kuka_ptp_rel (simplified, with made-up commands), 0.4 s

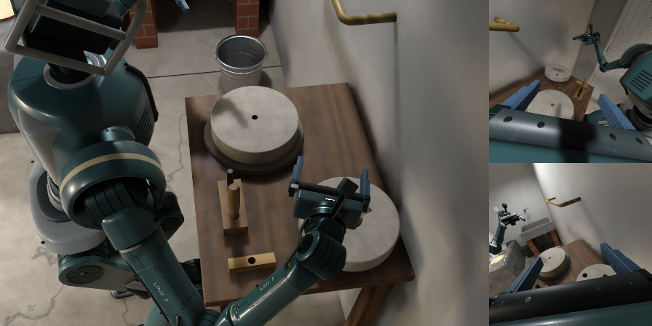R joints 19 46 22 113 -73 81 -30, 441 -284 353, 49 83 -24, 86 -52 -3, 110. L joints 10 50 27 113 -52 90 -41, 362 279 341, 19 -96 -23, -98 -20 4, 110. Torso joints 378. Base. Camera 104 -759 1148, 19 55 -81, 95 -32 1

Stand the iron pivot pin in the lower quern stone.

R: PTP_REL {A1 0.01, A2 -0.01, A3 -0.02, A4 -0.08, A5 0.01, A6 0.01, A7 -0.06}
L: PTP_REL {A1 0.06, A2 0.02, A3 -0.10, A4 -0.01, A5 -0.03, A6 -0.04, A7 0.01}
SET_base({forward 23.6, left -4.1, turn_left 3.35})
